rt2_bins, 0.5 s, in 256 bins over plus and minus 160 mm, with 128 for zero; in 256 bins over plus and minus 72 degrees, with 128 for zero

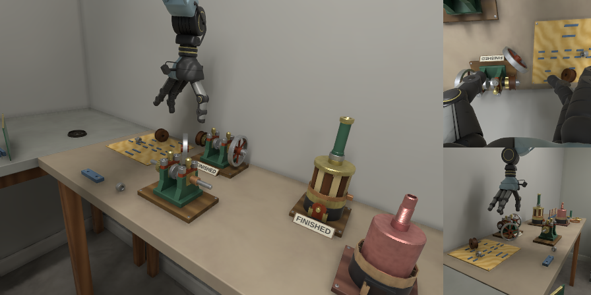R 790 -33 1049, -1 0 -100, 29 96 -1, 122, tips 0 -73 176, 30 122 159, 0 72 178, -30 125 157. Base. Camera 68 -464 1253, 87 35 -36, 40 -91 9

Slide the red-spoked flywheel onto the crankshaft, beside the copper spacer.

0 129 128 108 128 127 84 50 128 128 128 128 128 128 128 128 128 128 128 128 128 128 128
